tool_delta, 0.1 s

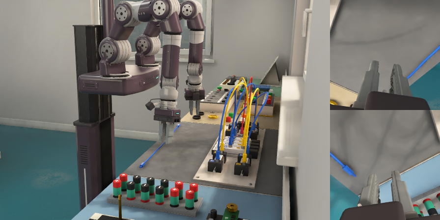R 4 439 1328, -6 98 -17, 77 -6 -63, 21. L 150 434 1767, 3 99 16, -100 4 -8, 20. Base. Camera 559, 0 23 97, 100 0 0

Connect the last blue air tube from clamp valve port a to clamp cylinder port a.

R498468507498484489500 L456522515501483511500 B500500500
